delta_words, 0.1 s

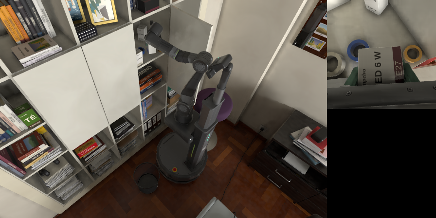R -76 883 1294, -19 81 56, 94 -1 33, 59. Camera 2237, 2 79 61, 100 -2 0

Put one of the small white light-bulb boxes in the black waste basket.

R near 2 tipaway 0 close 4
